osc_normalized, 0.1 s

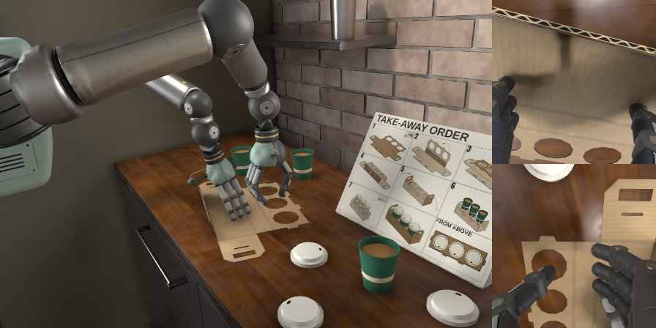R 601 -160 1007, -1 -4 -100, -96 28 0, 40, tips 0 -30 145, 23 28 147, 0 28 146, -23 28 146. L 576 13 926, 20 -7 -98, 21 98 -3, 126, tips 0 73 146, 23 -73 147, 0 -73 147, -23 -73 147. Base. Camera 47 -909 1452, 51 78 -36, 82 -57 -8

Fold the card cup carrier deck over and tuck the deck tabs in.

[0.082, -0.038, -0.019, 0.026, 0.051, 0.068, 0.37, 0.000, 0.000, 0.000, 0.000, 0.000, 0.000, 0.000, 0.000, 0.000, 0.000, 0.000, 0.000, -0.050, -0.001, 0.000, -0.035, -0.086, 0.001, -0.99, 0.000, 0.000, 0.000, 0.000, 0.000, 0.000, 0.000, 0.000, 0.000, 0.000, 0.000, 0.000, 0.000, 0.000, 0.000]
